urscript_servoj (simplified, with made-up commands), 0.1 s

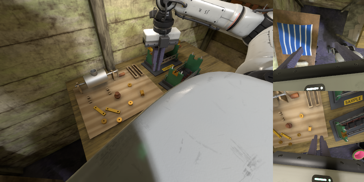R joints 82 87 -70 115 -85 101 64, 354 -426 192, 0 1 -100, -58 -81 0, 11. L joints -34 128 37 86 121 -89 18, 466 398 295, 0 0 -100, 0 -100 0, 128. Torso joints 385. Base. Head -46 50. Camera 123 -56 529, 45 -46 -77, -72 -70 0
right: servoj([1.4344, 1.5146, -1.2220, 2.0037, -1.4801, 1.7655, 1.1200])
right: rq_move(234)
left: servoj([-0.5878, 2.2423, 0.6411, 1.4997, 2.1183, -1.5522, 0.3220])
left: rq_move(0)
set_torso([0.385])
set_base([0.000, 0.000, 0.0000])
set_head([-0.8020, 0.8741])

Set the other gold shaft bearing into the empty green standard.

right: servoj([1.4249, 1.4935, -1.2289, 1.9747, -1.4693, 1.7692, 1.1157])
left: servoj([-0.5885, 2.2441, 0.6413, 1.4990, 2.1186, -1.5522, 0.3223])
set_base([0.000, 0.000, -0.0004])
